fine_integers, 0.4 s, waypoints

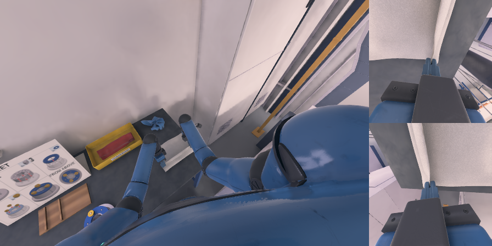R 463 -232 46, -32 -9 -94, 91 24 -33, 3. L 407 -9 46, -32 -8 -94, -91 -24 33, 3. Base. Camera 97 -28 888, 54 -22 -81, -38 -92 0
46327,-23189,4617,-17724,-23090,3919,257,40734,-914,4637,22648,-17475,-3021,255,0,0,0

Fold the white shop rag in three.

47795,-22904,2360,-17181,-22352,5198,194,42171,-521,2404,21866,-16885,-3887,151,10,-5,-4
